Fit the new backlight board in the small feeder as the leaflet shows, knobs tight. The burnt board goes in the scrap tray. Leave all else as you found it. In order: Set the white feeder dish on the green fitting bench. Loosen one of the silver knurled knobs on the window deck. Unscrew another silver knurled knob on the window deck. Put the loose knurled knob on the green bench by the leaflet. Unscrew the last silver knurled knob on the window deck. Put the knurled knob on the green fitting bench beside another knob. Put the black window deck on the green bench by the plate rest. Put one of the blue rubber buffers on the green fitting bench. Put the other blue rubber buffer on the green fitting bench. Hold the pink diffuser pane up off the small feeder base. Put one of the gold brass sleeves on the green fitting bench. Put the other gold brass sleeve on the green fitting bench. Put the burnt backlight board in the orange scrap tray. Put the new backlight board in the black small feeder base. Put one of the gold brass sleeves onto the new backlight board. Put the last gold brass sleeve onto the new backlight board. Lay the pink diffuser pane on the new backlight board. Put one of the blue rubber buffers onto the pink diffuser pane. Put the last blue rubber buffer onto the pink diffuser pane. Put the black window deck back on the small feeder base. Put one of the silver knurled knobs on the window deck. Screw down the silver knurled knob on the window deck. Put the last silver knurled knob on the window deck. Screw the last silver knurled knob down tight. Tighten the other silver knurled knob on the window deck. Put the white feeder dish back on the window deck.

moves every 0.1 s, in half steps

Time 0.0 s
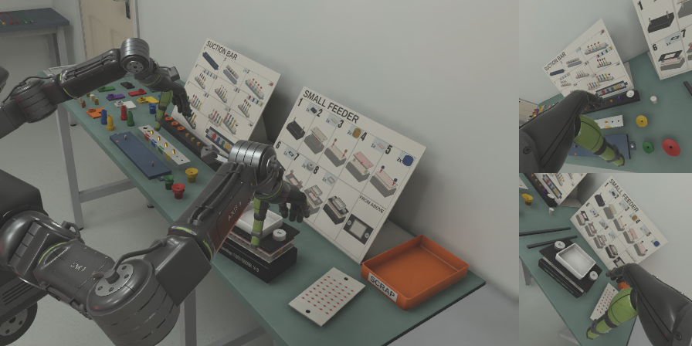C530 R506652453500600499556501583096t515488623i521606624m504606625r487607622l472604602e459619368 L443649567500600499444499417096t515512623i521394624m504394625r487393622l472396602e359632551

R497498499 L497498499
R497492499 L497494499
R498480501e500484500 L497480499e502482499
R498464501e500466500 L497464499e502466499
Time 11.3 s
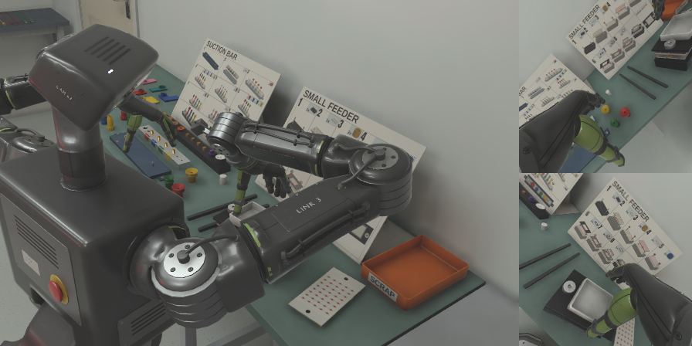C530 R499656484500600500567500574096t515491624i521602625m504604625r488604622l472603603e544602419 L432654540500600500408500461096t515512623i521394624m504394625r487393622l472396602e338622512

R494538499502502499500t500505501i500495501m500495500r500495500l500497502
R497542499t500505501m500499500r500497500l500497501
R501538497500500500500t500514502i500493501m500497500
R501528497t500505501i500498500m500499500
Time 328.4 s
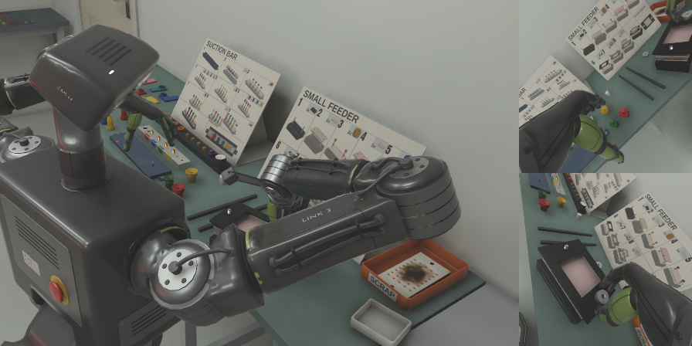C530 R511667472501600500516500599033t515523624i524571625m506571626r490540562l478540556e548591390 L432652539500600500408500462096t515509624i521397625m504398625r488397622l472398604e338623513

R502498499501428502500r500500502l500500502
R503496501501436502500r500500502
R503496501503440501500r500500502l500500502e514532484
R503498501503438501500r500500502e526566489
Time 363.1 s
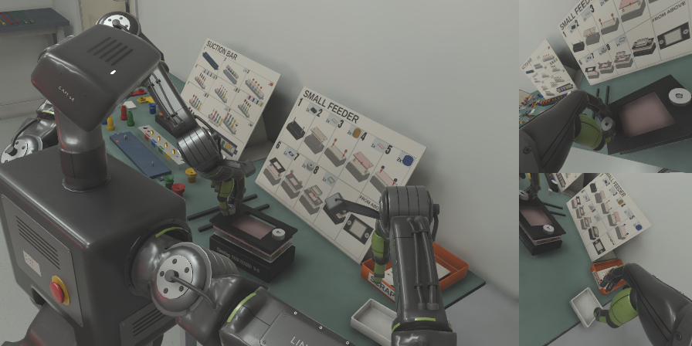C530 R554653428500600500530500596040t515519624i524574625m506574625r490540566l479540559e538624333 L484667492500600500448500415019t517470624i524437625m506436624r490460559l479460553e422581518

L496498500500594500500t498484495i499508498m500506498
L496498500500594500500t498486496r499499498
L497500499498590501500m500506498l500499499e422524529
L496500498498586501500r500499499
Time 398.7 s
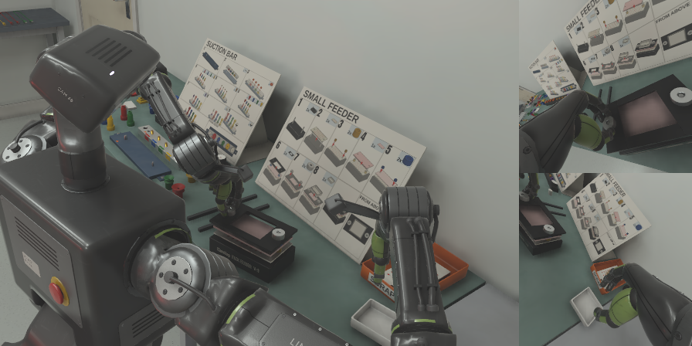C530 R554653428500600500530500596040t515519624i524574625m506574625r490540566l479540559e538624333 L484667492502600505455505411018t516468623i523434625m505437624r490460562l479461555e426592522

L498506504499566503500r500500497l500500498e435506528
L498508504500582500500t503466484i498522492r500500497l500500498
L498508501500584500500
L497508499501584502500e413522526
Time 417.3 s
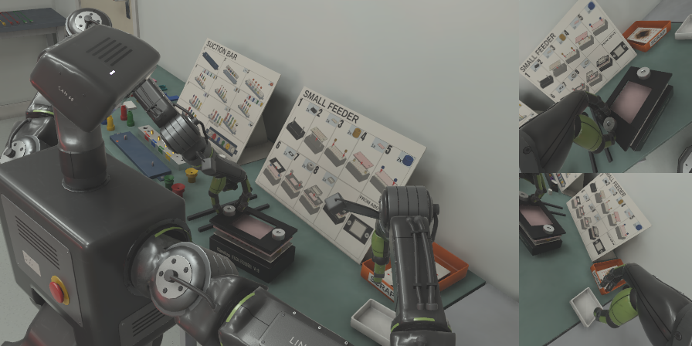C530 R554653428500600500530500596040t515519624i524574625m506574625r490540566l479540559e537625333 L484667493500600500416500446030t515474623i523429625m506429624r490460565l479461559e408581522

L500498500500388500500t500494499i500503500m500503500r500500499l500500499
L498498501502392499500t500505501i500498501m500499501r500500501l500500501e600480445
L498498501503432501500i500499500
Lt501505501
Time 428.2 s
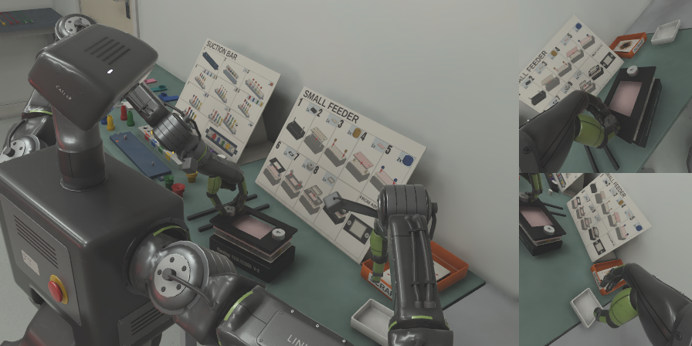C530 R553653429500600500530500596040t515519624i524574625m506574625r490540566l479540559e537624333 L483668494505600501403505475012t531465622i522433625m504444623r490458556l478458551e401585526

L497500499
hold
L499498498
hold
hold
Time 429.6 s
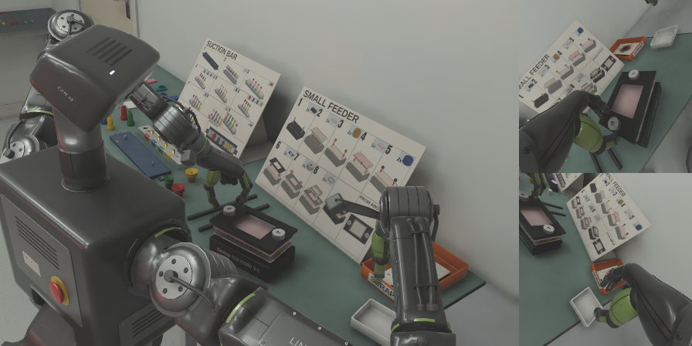C530 R554653428500600500530500596040t515519624i524574625m506574625r490540566l479540559e537624333 L483664494505600501403505477040t519480624i523425626m505426625r490460561l479461556e398583525

Lt496500500r500500502l500500502
Lm501500500r500500502
Lr500500502
Lr500500502l501500502
Lr500500502
hold
L498500504l500500501
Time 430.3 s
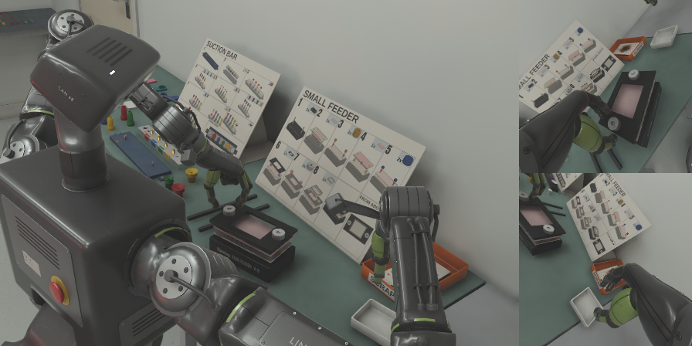C530 R554653428500600500530500596040t515519624i524574625m506574625r490540566l479540559e537624333 L483664494505600501403505477039t515480624i524426626m507426625r490460566l479461559e398583525

hold
hold
L497498499
hold
L501504497499494503500t500497500i500502500m500501500
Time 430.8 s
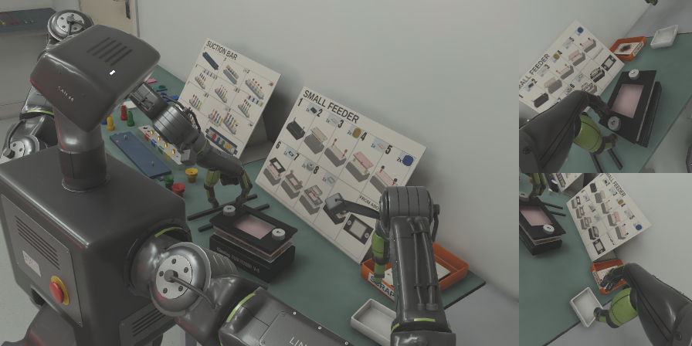C530 R554653428500600500530500596040t515519624i524574625m506574625r490540566l479540559e537624333 L483664495505600501403505477039t515480624i524426626m507426625r490460566l479461560e397583525

L505516492500480507500t500490499i500505499m500505499r500500498l500500498
L506520491499452510500t500496500i500503500m500502500r500499500l500500499e572486484
L504512495499418506500t500502500i500499500m500500501r500500501l500500501e592476467
L500502500500396500500m500498501l500500501e603472453
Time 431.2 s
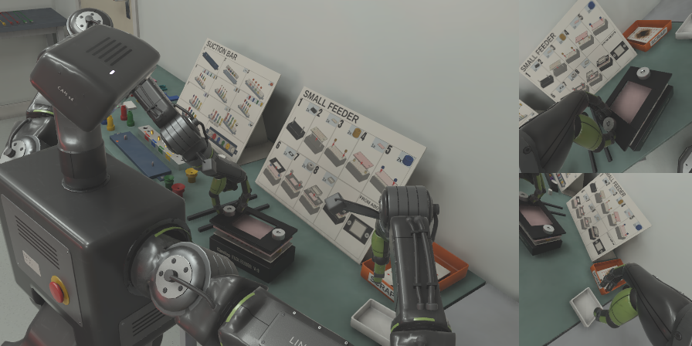C530 R554653428500600500530500596040t515519624i524574625m506574625r490540566l479540559e537624333 L484667493500600500417500445031t515475624i524430625m507429625r490460566l478461559e411580521

L498498501502388499500
L497496502502412499500
L497498502500456500500
hold
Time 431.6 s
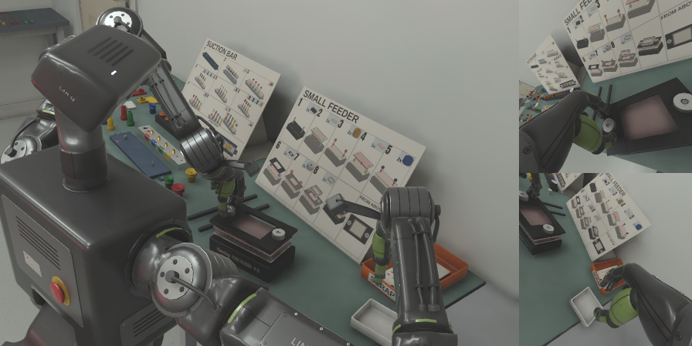C530 R554653428500600500530500596040t515519624i524574625m506574625r490540566l479540559e538624333 L485667493500600500462500407036t515478624i524428625m507428626r490460566l478461560e426578513

hold
hold
L496504498506500499500t500489500i500512500m500512499
L495510496511502495500t500495500i500502500m500503499r500500499e521508492
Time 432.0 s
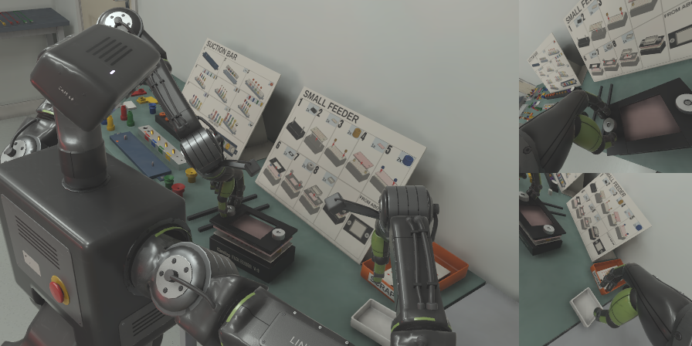C530 R554653428500600500530500596040t515519624i524574625m506574625r490540566l479540559e537624333 L484667493501600502463502407032t515477624i524430626m507430626r490460566l478461560e427578513

L495510496t501482496i499508498m499509497r500500497l501499498e515514502
Lt503468488i498514495m499514494e511520510
Lt505462483i498520493m499519492r500500497l501499497
L499508506501502502500r500500497
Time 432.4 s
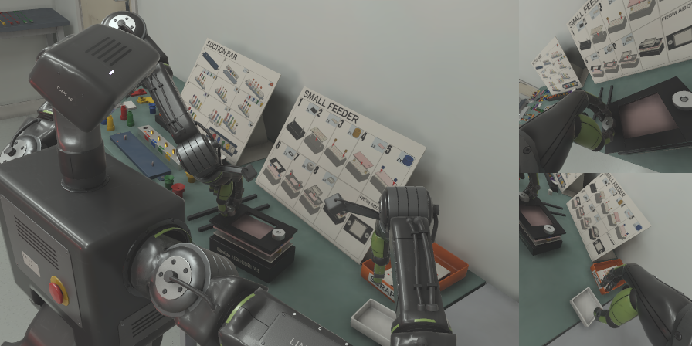C530 R554653428500600500530500596040t515519624i524574625m506574625r490540566l479540559e537624333 L484667492502600504462505408019t515469623i524435625m506436624r490460563l479460557e428580514

L498508504501504502500r500500497l500500498
L499508506502510499500t504466484r500500497l500500498
L499508506500538500500r500500497l500500498
L500508504501566502500l500499498
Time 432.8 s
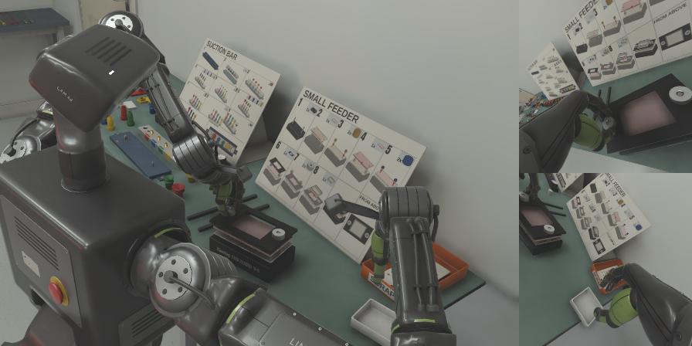C530 R554653428500600500530500596040t515519624i524574625m506574625r490540566l479540559e537624333 L484667492503600504451505413018t518468623i525435625m505437624r490460560l479460554e425580516

L499508503500580500500t501466484r500499497l500499498e425516539
L500508500500586500500e416520540
L503508498500588500500t493467485i497520493m501512495l500499498e418524534
L504508495500582500500t489468485i496521492r500499499e429520525
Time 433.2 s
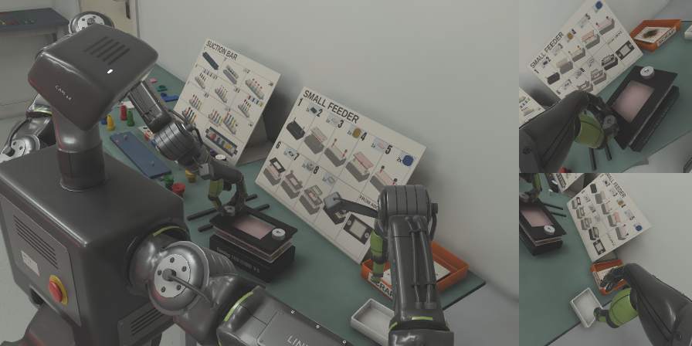C530 R553653429500600500529500596040t515519624i524574625m506574625r490540566l479540559e537624333 L483668494504600503411505455014t529466622i525433625m504442623r490459557l478459552e407583524

L505506492499554498500e459514514
Lt492469485i497521493m501509495r499498499
L504506488500508500500
hold
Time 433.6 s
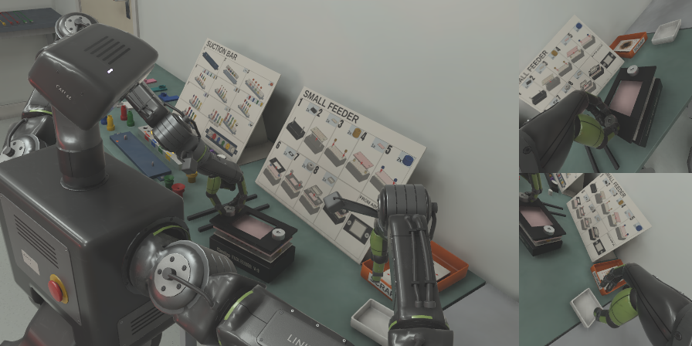C530 R553653429500600500530500596040t515519624i524574625m506574625r490540566l479540559e537624333 L483668495505600502403506475012t530466622i523432625m505444622r490457556l478458551e401584525

L503506489
L500502493
L498498497e490512506
L499498498
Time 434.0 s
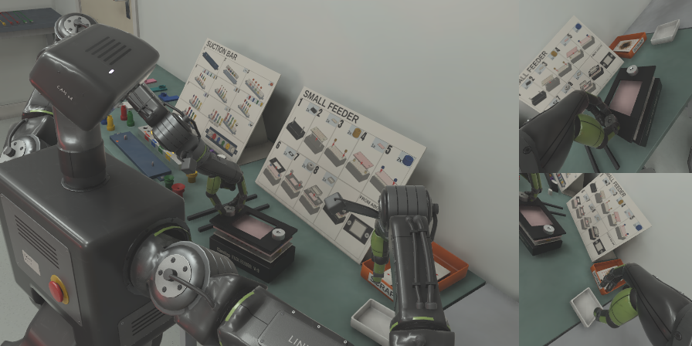C530 R554653428500600500530500596040t515519624i524574625m506574625r490540566l479540559e537624333 L483668495505600502403506476012t531465622i523432625m505444622r490457556l478458551e400585526

hold
hold
hold
L500496496t493477490i498516495m500506496
Lt497492498i499506499m500502499
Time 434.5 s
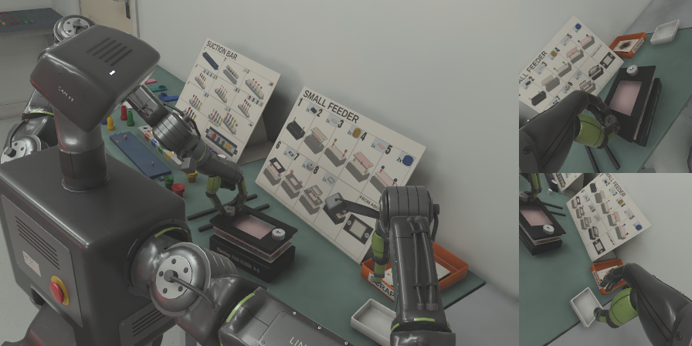C530 R554653428500600500530500596040t515519624i524574625m506574625r490540566l479540559e537625333 L483668495505600502403505476012t532465621i523432625m505444622r490457556l478458551e399586526

L498490497t500501500i500499500m500499500
L498486497t499503500i500497500m500496500
L498478497t499505500i500495500m500495500
L498476497t492512502i500491500m501485501r500502504l501502502
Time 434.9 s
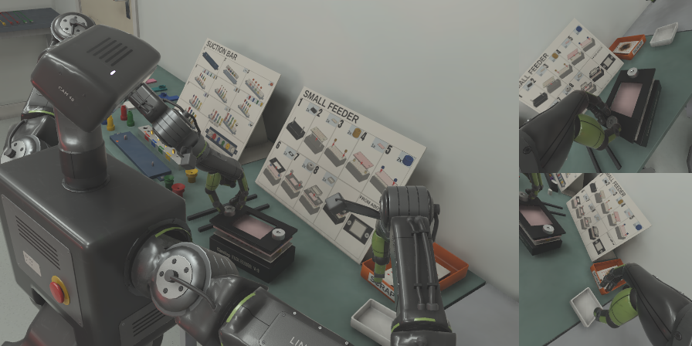C530 R554653428500600500530500596040t515519624i524574625m506574625r490540566l479540559e537624333 L483664494505600502403505477022t531470622i523427625m505439623r490457556l478458551e398584526

L497484499t488511502i501495500m501486502r500501504l500501502
L498494501t488508502i501501500r500502507l501502505
Lt492503501l500500504
Lt495501501m500499501r500500504l500501502
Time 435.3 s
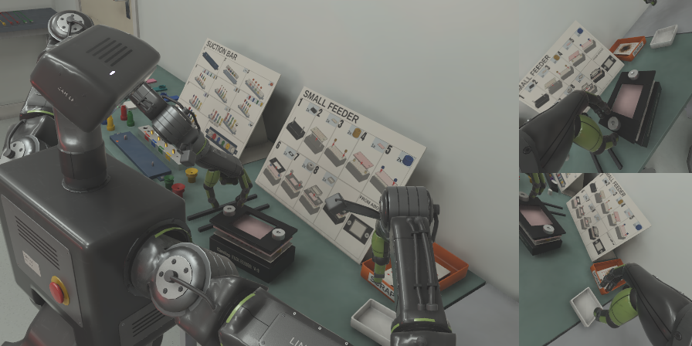C530 R554653428500600500530500596040t515519624i524574625m506574625r490540566l479540559e537625333 L483663494505600502403505477039t518480624i524426625m506426625r490460563l478460556e397583525

Lr500500502l500500502
Lt498500500r500500502
L498500501500498500500t499498500i500501500l501501503
L503512498499486506500t499499500m500502500r500500501l501500502
L507524496496468509500
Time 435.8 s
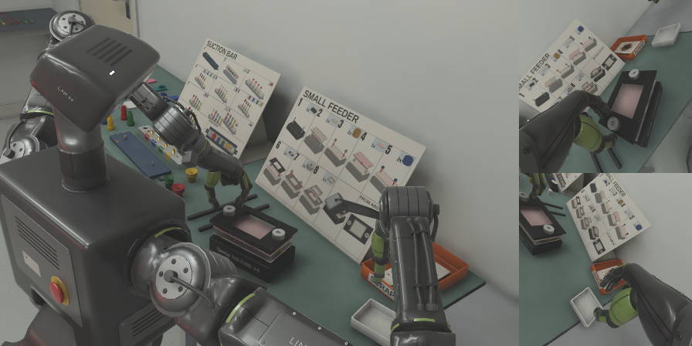C530 R554653428500600500530500596040t515519624i524574625m506574625r490540566l479540559e537625333 L483664494504600501404504473037t515479625i524427625m506426625r490460566l479461559e400583525

L505520497495436508500e579486479
L502506499497406502500e596474462
L500498500502390499500
L498498501502394499500e600482445
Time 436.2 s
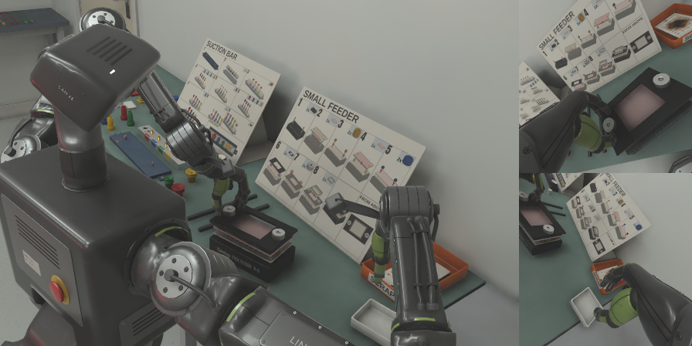C530 R554653428500600500530500596040t515519624i524574625m506574625r490540566l479540559e537624333 L484667493500600499437500422036t515479625i524427625m506428625r490460566l479461559e419580518

L497498502502434499500
L497498502503476501500
L496498500501496502500
hold
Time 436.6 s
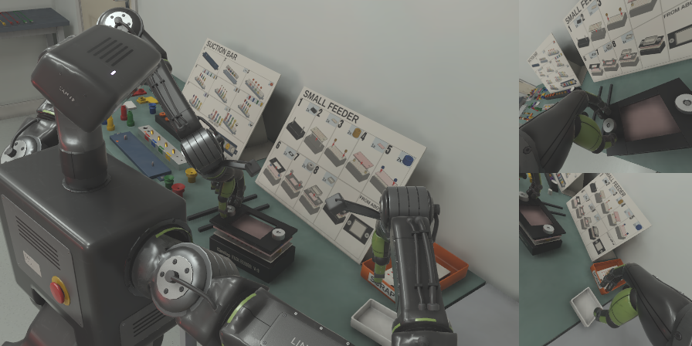C530 R554653428500600500530500596040t515519624i524574625m506574625r490540566l479540559e538624333 L484667493500600500463500407036t515479625i524427625m506428625r490460566l479461559e426578513

hold
hold
hold
hold
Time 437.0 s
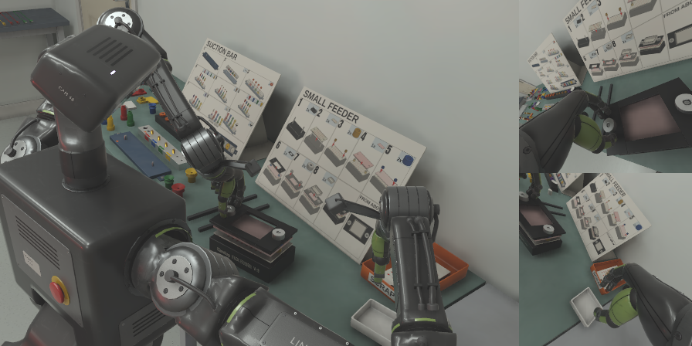C530 R554653428500600500530500596040t515519624i524574625m506574625r490540566l479540559e537624333 L484667493500600500463500407036t515479625i524427625m506428625r490460566l479461559e427578513

hold
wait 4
L497506499505500497500t500492500i500508500m500507500e510508501
L496512498509500495500t501495499i499502499m500502499e520516502
L495512496508502497500t502482496i499508498m500508497r500500498l500500498e518520506
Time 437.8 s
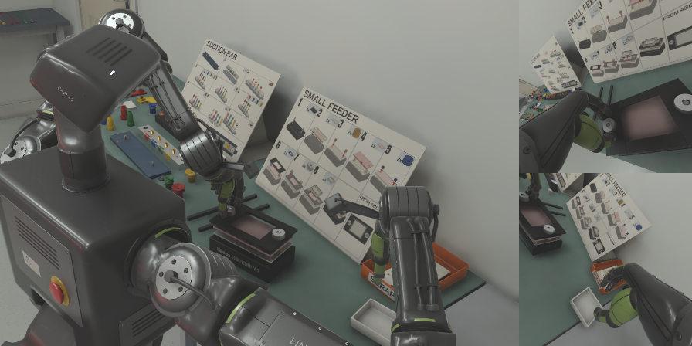C530 R554653428500600500530500596040t515519624i524574625m506574625r490540566l479540559e537624333 L484667493502600503463504407030t514477625i524432625m506432625r490460566l479461559e428579514

Lt504468489i498514496m500514495r500500497e512520509
Lt505461483i498519494m500518493r500500497l501500497
L499510506500502500500t504466485r500500497
L499510506500504500500i498517494r500500497l501499498
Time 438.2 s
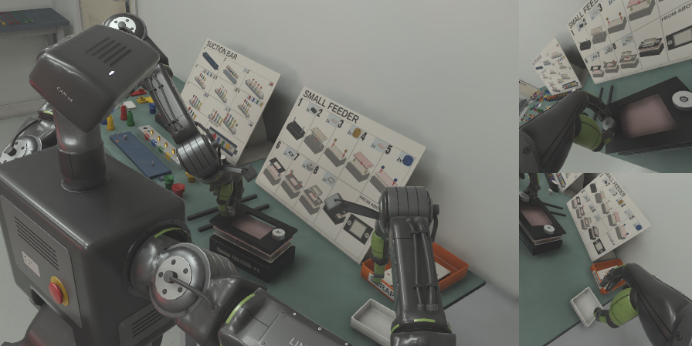C530 R554653428500600500530500596040t515519624i524574625m506574625r490540566l479540559e537624333 L484667492502600504462505408019t515469623i524435624m506436624r490460562l479460556e428581515

L499510506500510500500r500500497l500500498
L500510504501538502500r500500497l500500498
L500510504501566502500l500500498
L501510502500582500500r500499497l500499498e425516539
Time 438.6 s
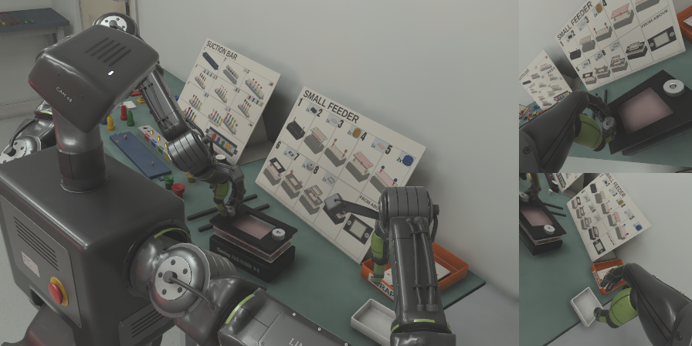C530 R553653428500600500529500596040t515519624i524574625m506574625r490540566l479540559e538624333 L484667493503600504440505420018t521469623i524435624m506437623r490460559l479460554e421582519

L503510501500586500500e419518536
L503510498500588500500t493467485i497519494m500511495l500499498e418522532
L503510493500582500500t488467485i497520493r500499499e430520524
L505508492500554500500
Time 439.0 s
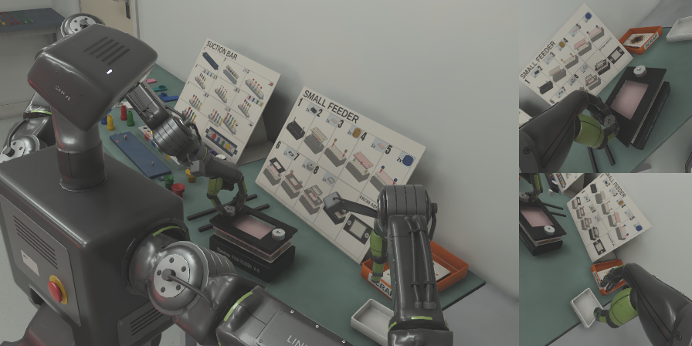C530 R553653429500600500530500596040t515519624i524574625m506574625r490540566l479540559e537624333 L483668494505600502406505467014t530466622i523433625m505442622r490459557l478459551e403585525

Lt491469486i498520494m501508496r500499499
hold
hold
L501504494
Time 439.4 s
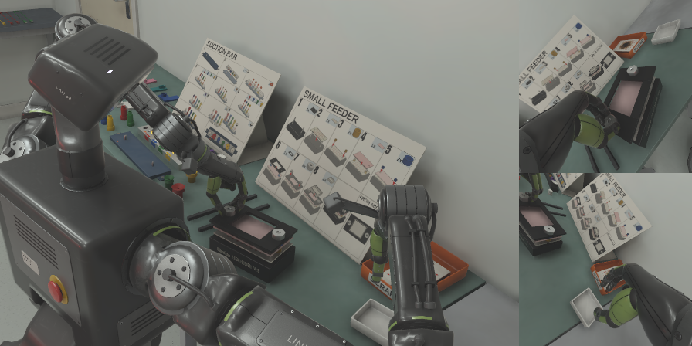C530 R553653429500600500530500596040t515519624i524574625m506574625r490540566l479540559e537624333 L483668494505600502403505475013t531466622i522433625m505443622r490458556l478459551e401585526

L498500501e486514508
hold
L500500500
hold
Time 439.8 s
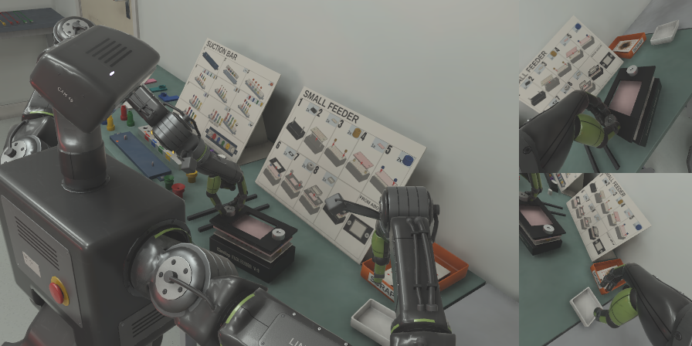C530 R554653428500600500530500596040t515519624i524574625m506574625r490540566l479540559e537625333 L483668495505600501403505476013t531465622i522432625m505443622r490458556l478459551e399587527

hold
L500498500500502500500t493477490i499516495m500506496r500499500
Lt497492498i500505499m500502499
L500492500t500501500i500499500m500499500r500501500
L498488501t499503500i500497500m500496501r500501500
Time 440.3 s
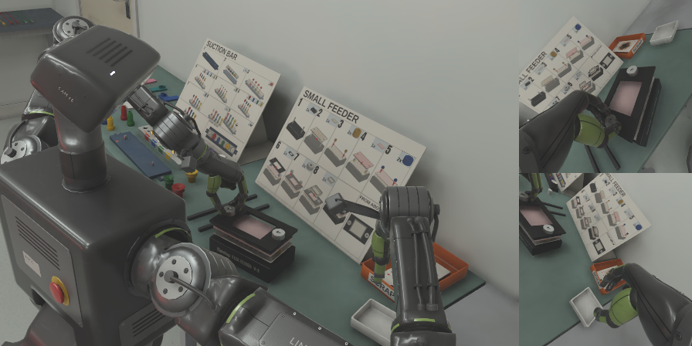C530 R554653428500600500530500596040t515519624i524574625m506574625r490540566l479540559e537625333 L483667495505600501403505477016t533467622i522431626m505442623r490458556l478459551e399587527

L497482499t499504500i500495500m500495500
L497478499t492512502i500491500m501486502r500500503l500500503
L497484499t487512502i501495500r500501504l500501503
Lt487508502i501500500r500501507l501502506
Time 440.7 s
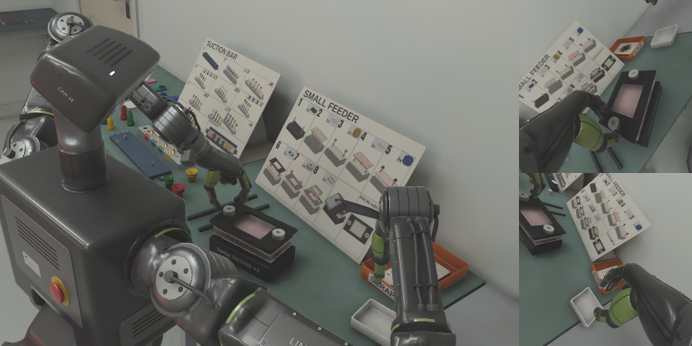C530 R554653428500600500530500596040t515519624i524574625m506574625r490540566l479540559e537625333 L483664494505600501403505477037t523478624i523423626m506429625r490459560l478459554e397584525

Lt491503501i501503500m501497501
Lr500500504l500500503
Lt497500500m500499500l500500502
Lr500500502l500500502
L498500501500498500500t499498500i500501500m500501500
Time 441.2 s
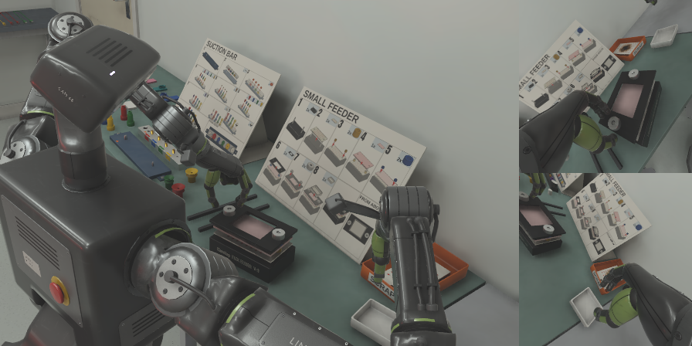C530 R554653428500600500530500596040t515519624i524574625m506574625r490540566l479540559e537625333 L483664494505600501403505477038t515480625i523426626m506427625r491459565l479461559e397584525

L503512498499486506500t500499500i500502500
L507522493496468509500t500499500
L506518494497436507500e582484480
L502506499499406503500e599472462
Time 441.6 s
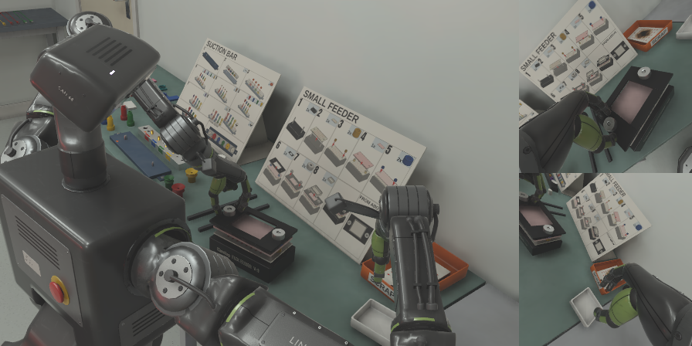C530 R554653428500600500530500596040t515519624i524574625m506574625r490540566l479540559e537624333 L484667494500600500412500453036t515479625i523428626m506428625r490459566l479461559e408583524

L500498500500390500500
L498498501502394499500e598482446
L497498502502434499500
L497498502503476501500
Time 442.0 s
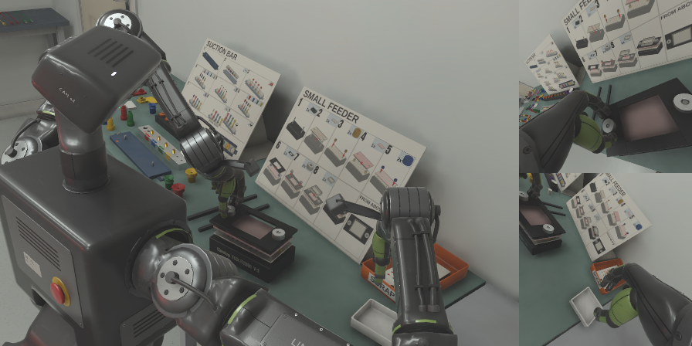C530 R554653428500600500530500596040t515519624i524574625m506574625r490540566l479540559e538625333 L485667493500600500462500407036t515479625i523428626m506428625r490459566l479461559e426579515

hold
L496498500500500500500
L497500499t500494500i500506500m500506500
L498506497505500497500t500496500i500503500m500502500
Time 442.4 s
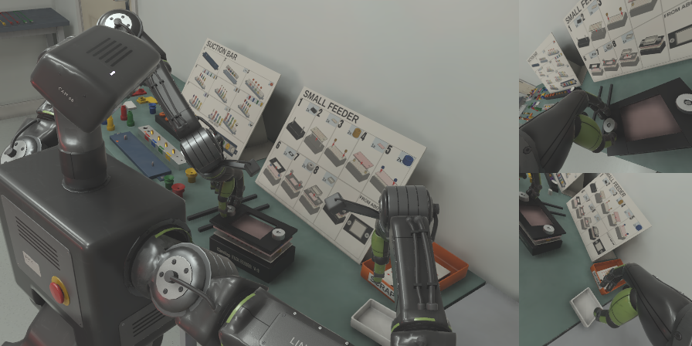C530 R554653428500600500530500596040t515519624i524574625m506574625r490540566l479540559e538624333 L484667493501600501463501407031t515477625i523431626m506431625r490459566l479461559e426579514

L497512495510500496500t501483496i499508498m500507498r500500498l500500499e523514500
L493514497508502497500t503469490i499515496m499514495r500500497l500500497e519522507
Lt505461483i498519493m499518492l501500497e511522510
Lt505466485r499500497
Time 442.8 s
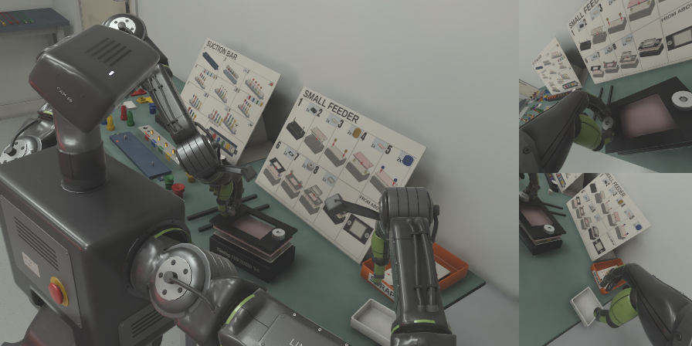C530 R554653428500600500530500596040t515519624i524574625m506574625r490540566l479540559e537624333 L484667492503600504462505408019t515469623i524435625m506435624r491459563l479461557e428581515

L499512506501502502500i497519493m500516493r499500497l501499498
L499512506501504502500t504467485l500500498
L499512506501510502500r500500497l500500498
L499512506501536502500l500500498
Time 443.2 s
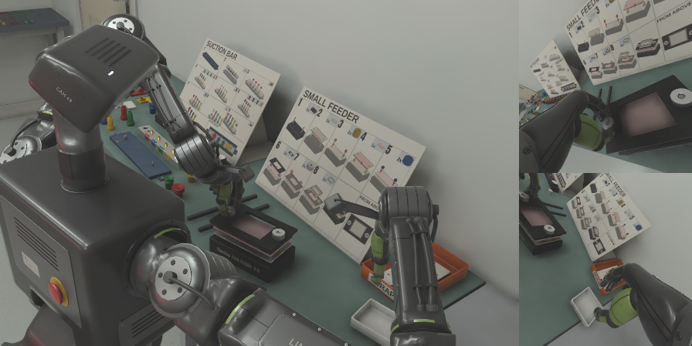C530 R553653428500600500530500596040t515519624i524574625m506574625r490540566l479540559e538624333 L484667492502600505459505409018t516468623i524435625m506436624r490460560l479460555e427582516

L498512504500566500500
L499512503500582500500t501467485r500499498l500499498e423518543
L501512502500586500500t499466484m500514494r500499498e418520539
L503512498501586502500e419520533
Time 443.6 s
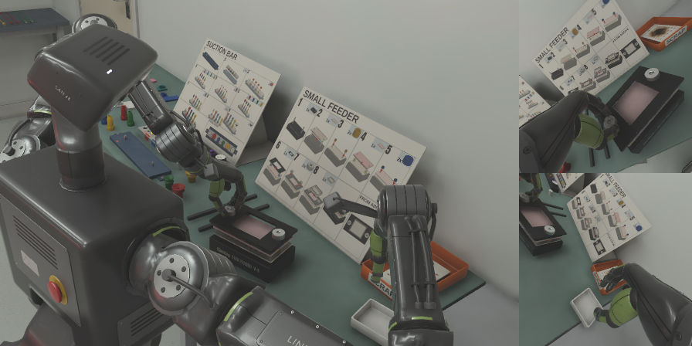C530 R553653429500600500529500596040t515519624i524574625m506574625r490540566l479540559e537624333 L483668494505600503415505448016t528467622i522433625m505440623r490459557l478459552e411584524

L503512493500582500500t493467485r500499499l500499499e430520524
L503510493500554500500e459516514
L504510491500524500500
Lt490470486r500499499
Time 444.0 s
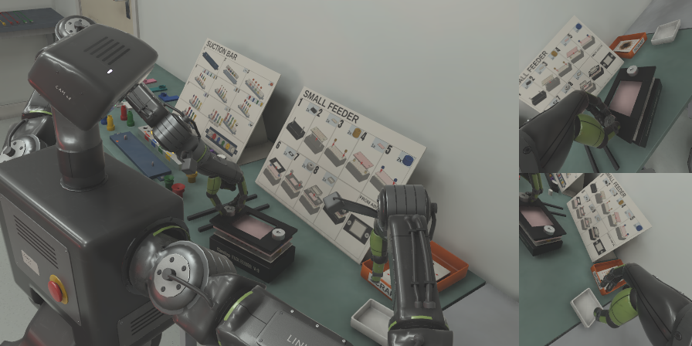C530 R553653429500600500530500596040t515519624i524574625m506574625r490540566l479540559e537625333 L483668494506600502403506476012t532465621i522433625m504444622r490458557l478458551e401586526

hold
L503508489
L501504494
L500500500
L498498501
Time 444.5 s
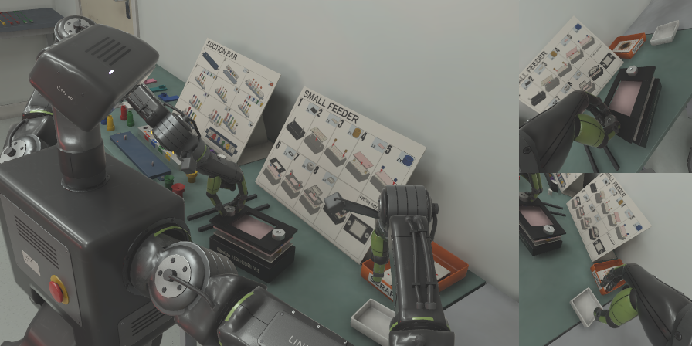C530 R554653428500600500530500596040t515519624i524574625m506574625r490540566l479540559e537624333 L483668495505600501403506477012t532465621i523433625m505444622r490457556l478458551e400586527

hold
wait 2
L500498500t495484495i499511498m500504498
L500496500t500501500i500501500m500501500
L500492500t500502500i500498500m500498500
